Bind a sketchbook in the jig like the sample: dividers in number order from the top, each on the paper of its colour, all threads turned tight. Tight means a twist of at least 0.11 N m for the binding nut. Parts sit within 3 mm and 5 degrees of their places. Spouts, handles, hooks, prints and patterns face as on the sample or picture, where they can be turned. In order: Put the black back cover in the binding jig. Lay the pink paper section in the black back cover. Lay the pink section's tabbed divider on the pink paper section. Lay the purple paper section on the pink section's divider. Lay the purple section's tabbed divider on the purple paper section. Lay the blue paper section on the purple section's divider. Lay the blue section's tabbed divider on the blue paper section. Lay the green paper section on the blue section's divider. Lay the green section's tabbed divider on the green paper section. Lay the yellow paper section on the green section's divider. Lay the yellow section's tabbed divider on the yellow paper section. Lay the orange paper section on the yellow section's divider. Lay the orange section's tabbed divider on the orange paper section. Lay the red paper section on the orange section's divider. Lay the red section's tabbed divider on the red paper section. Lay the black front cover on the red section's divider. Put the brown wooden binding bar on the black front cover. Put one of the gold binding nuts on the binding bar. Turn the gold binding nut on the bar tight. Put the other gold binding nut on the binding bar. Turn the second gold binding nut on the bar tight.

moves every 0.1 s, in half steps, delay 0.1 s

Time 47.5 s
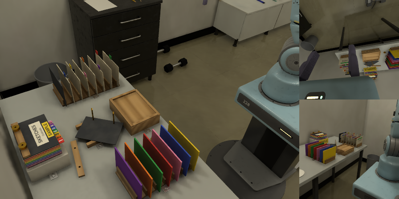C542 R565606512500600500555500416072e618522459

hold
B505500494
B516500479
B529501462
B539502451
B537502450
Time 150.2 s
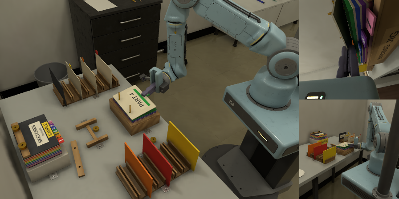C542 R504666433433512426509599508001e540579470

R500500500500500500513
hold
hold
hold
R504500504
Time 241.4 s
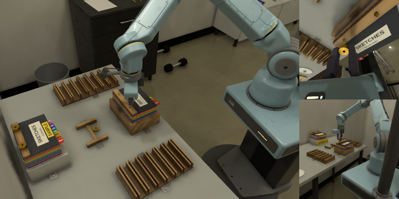C542 R494655417500600501494499600020e547561460

hold
R500504500500500502500
R498510500
R498514500
R498514500
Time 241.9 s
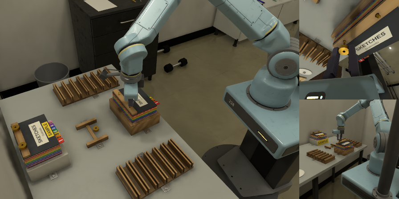C542 R494657417499600501494499600020e547562460

R500512498
R500510498
R500508500
R500508500
R500506500
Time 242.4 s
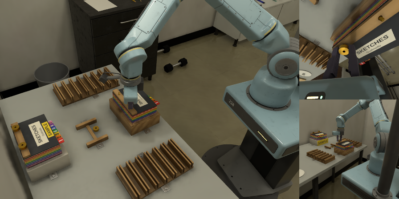C542 R494660417499600501494499600020e545563460

R500504500
hold
hold
R502502502500518500500
R502500502500536500500
R504500500500556500500e502494492
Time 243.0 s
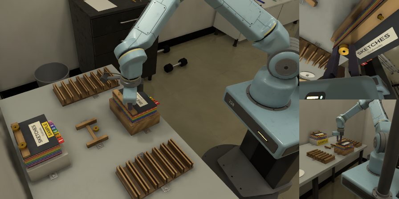C542 R494660416500600501507499600020e546563459

R506502498500576500500
R508502498500590500500e508474462
R508502496500598500500e510472454
R506500496500580500500
R502500498500554500500
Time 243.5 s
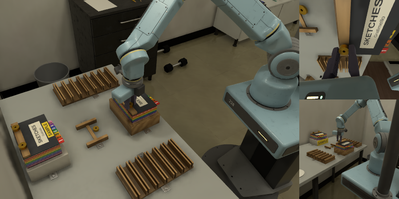C542 R495660416500600501576500565020e547558451

R502500498500538500500
R502500498500534500500
R502500498500534500500
R502500498500534500500
R502500498500546500500
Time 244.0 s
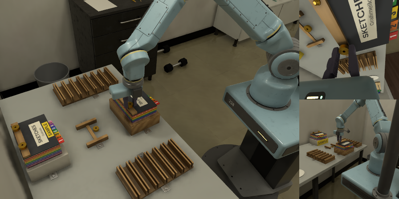C542 R496660415500600501594500535020e548556448

R502502494500574500500
R500502492500600500500
R498500490500610500500
R498500492500614500500
R496500492500614500500
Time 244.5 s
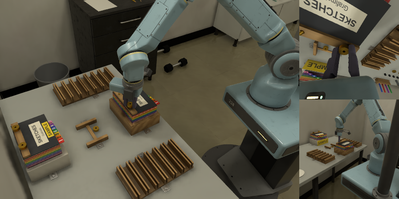C542 R496660413500600501586501448020e549553438

R494500492500614500500e502498462
R492500494500614500500
R490500496500614500500
R490500498500614500500
R490500500500614500500
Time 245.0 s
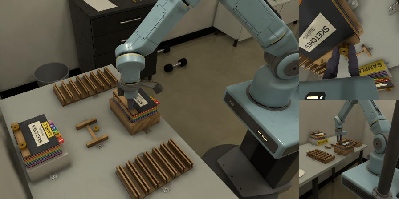C542 R493660411500600501494501400020e550553427

R492500502500614500500
R492500504500614500500
R492500506500614500500
R494500506500614500500
R496500508500612500500e504506468
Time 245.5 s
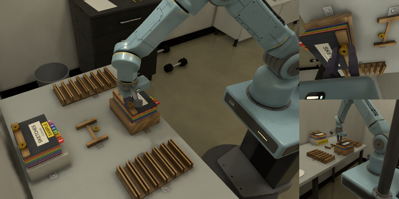C542 R491660412500600500409500460020e551554415

R498500508500612500500e504506468
R500500510500614500500e506508462
R502500508500612500500e508508460
R506500508500614500500e508510458
R506500508500614500500e508512456
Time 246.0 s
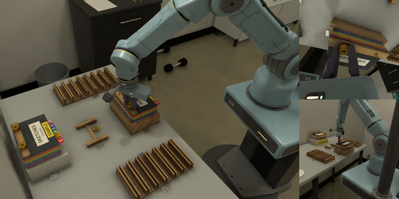C542 R492660415500600500421500562020e553557405

R508500506500612500500e508514456
R508500504500614500500e510516454
R510500502500612500500e510520452
R510500500500610500500e510522452
R508500500500598500500e508526452
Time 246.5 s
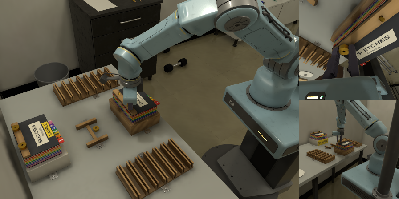C542 R494660415499600499517501599020e556562392

R506502500500582500500e508538442
R506502500500562500500e508546438
R504500500500540500500e506544450
R502500500502518500500
R500500500502504500500
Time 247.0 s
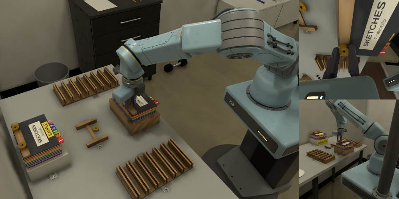C542 R495660414499600499562501578020e557571379

hold
hold
R500500500500500500510
hold
hold
hold
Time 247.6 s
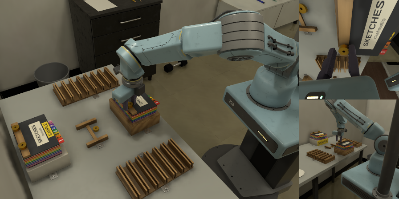C542 R495660414499600499563501578030e557571379

R500500502500494500500
R500500504500480500500
R500500506500462500500
R496500508500440500500
R492500506500420500500
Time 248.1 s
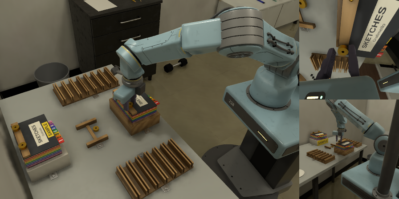C542 R495660415499600500550501587030e557569381

R488500504500404500500
R486498500500394500500
R486500496500390500500
R488500494500390498500
R490500492500390498500
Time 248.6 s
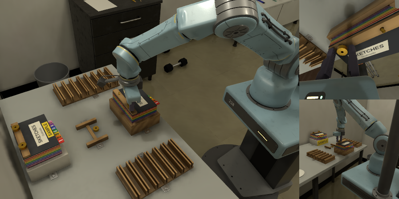C542 R492660416499600500452500588030e554561395

R492500490500392500500
R492500488500392500500
R496500488500392500500
R498500488500390500500
R502500486500390500500
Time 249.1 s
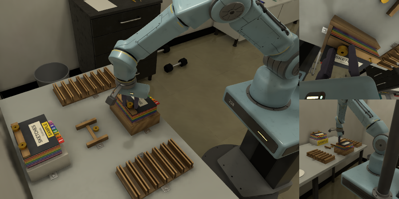C542 R490660413499600500400499502030e552557406

R504500486500390498500
R508500488500390498500
R510500490500390500500
R512500492500392500500
R512500496500390500500
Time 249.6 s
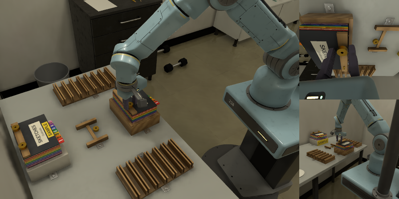C542 R492660410500600500449500414030e551554416

R514500498500390500500
R514500500500392500500
R514500502500392500500
R512500506500390500500
R512500510500390500500
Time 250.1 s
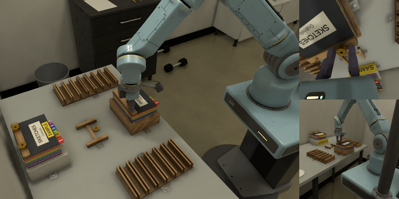C542 R495660410500600501549501413030e551552428

R508500512500390500500
R506500512500390500500
R504500512500390500500
R502500514500390500500
R498500514500390500500
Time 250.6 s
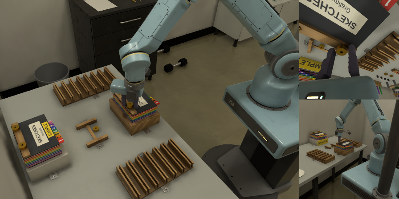C542 R497660414499600501600501500030e550553440

R494500512500390500500
R492500512500394500500
R490500512500394500500
R490502508500396498500
R490502504500396498500
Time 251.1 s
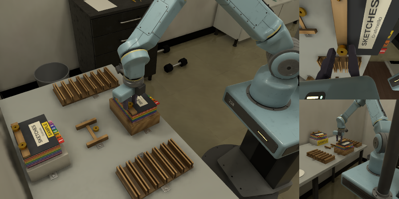C542 R495661417499600501551499586030e548557451

R488500502500404500500
R490500498500414500500
R494500496500436500500
R496500494500456500500
R498500496500476500500
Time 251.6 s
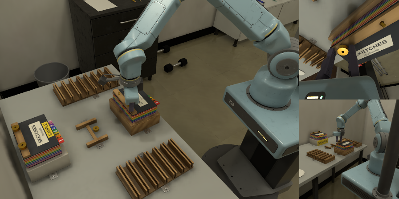C542 R493661417500600501477499597030e546561456

hold
hold
R500500500500502500482
hold
R500500500500500500500
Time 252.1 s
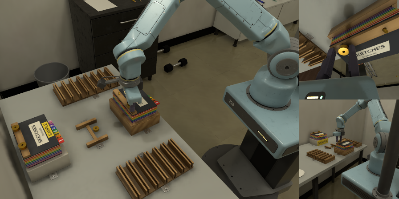C542 R493661417500600502470498596023e545561456

hold
hold
hold
R500500500500502500500
R500500500500516500500
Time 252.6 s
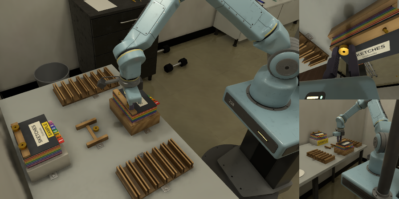C542 R493661417500600501471499596020e546561456

R502500498500536500500
R504500498500558500500
R506500498500576500500
R508500498500590500500e508486482
R508500496500598500500e508484480
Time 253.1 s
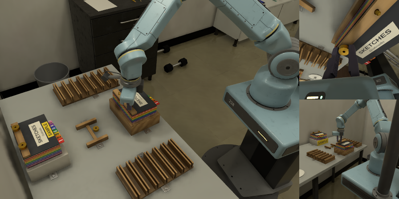C542 R494661416500600501530499595020e547559452

R508500494500602500500
R508500494500608500500
R506500492500610502500
R504500492500608502500
R502500492500590500500
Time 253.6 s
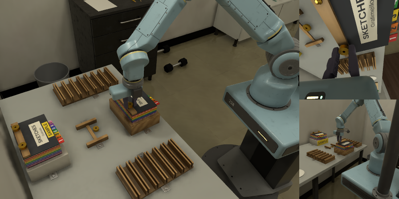C542 R496661414500600501597500525020e549554442

R502500496500560500500
R500498496500544500500
R500498498500538500500
R500498498500536500500
R500498496500538500500
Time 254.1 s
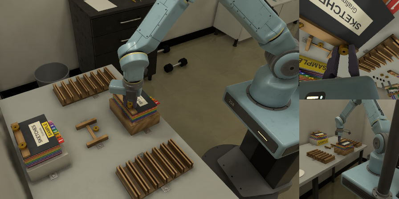C542 R496661413500600501598500479020e550553437

R498500496500558500500
R496500492500588500500
R494500492500608500500
R492500494500614500500
R492500496500612500500
